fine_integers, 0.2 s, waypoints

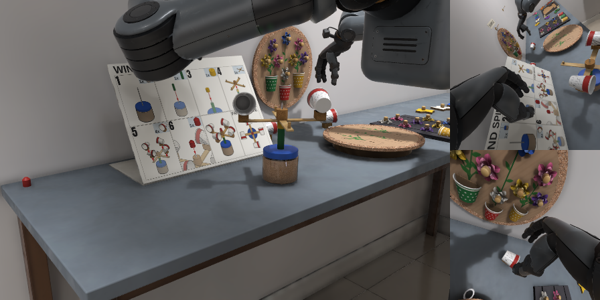R 668 -381 173, -2 0 -100, 96 -30 -2, 63, tips 16 7 123, 27 87 125, 6 87 124, -13 40 67. L 540 220 290, 1 0 -100, -44 90 0, 33, tips 17 -22 123, 26 -72 124, 6 -72 124, -13 -41 67. Base. Camera -357 727 360, 80 -54 -28, -56 -83 -1
66806,-38102,17254,-25193,-18579,219,6301,1647,712,12340,2719,8662,12477,560,8665,12417,-1309,4012,6661,54017,21984,28992,-7160,30525,4,3317,1684,-2221,12342,2581,-7194,12437,560,-7181,12412,-1313,-4052,6679,0,0,0

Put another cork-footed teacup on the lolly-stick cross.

67756,-40157,12713,-25800,-17943,150,6283,1653,680,12340,2683,8681,12476,560,8680,12420,-1327,4000,6609,54008,22012,29019,-7158,30534,4,3318,1691,-2163,12341,2579,-7225,12499,560,-7189,12408,-1315,-4052,6690,-1,0,-1
